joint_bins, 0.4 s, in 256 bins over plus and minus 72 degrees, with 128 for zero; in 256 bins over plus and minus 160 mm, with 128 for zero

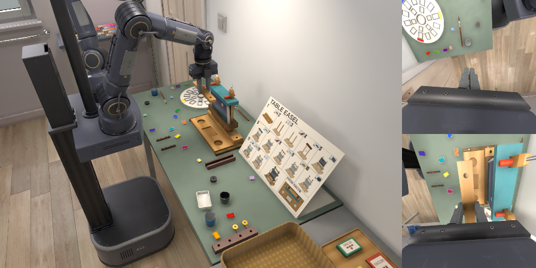R joints -1 18 6 101 -24 65 108, 436 -225 268, 0 0 -100, 100 0 0, 26. L joints -23 -5 -31 109 -23 73 74, 338 333 328, 1 0 -100, -96 26 -1, 2. Torso joints 572. Base. Camera -22 -1257 911, 31 73 -62, 91 -41 -4

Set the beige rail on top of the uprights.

123 142 131 88 129 155 123 28 128 128 128 128 128 128 128 14 128 128 128 128
